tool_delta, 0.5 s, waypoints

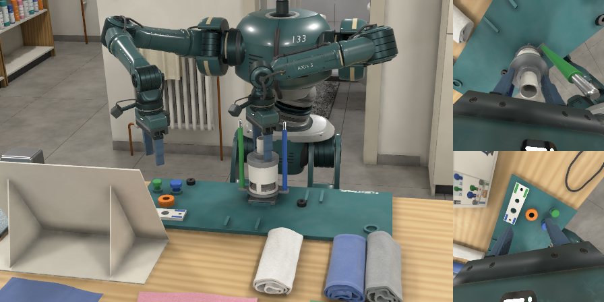R -216 722 1636, 1 100 0, -45 1 89, 66. L 66 730 1659, 0 100 -1, -35 0 94, 56. Base. Camera 886, -2 40 92, 100 4 0

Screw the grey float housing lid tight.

R500500500 L500500500499500488481 B500500500
